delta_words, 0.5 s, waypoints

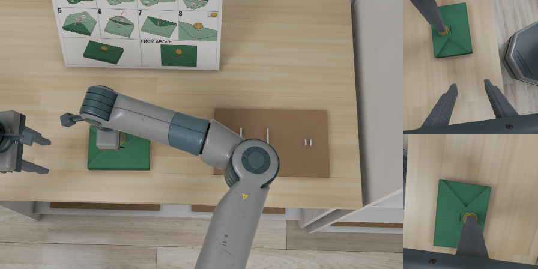R -208 1292 365, 0 100 3, 0 -3 100, 0. L -381 1244 300, 26 97 1, 1 0 -100, 60. Base. Camera 1335, 0 96 27, 100 0 0

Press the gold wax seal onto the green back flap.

R down 11 tipaway 0 L right 0 tipaway 0 B500500500
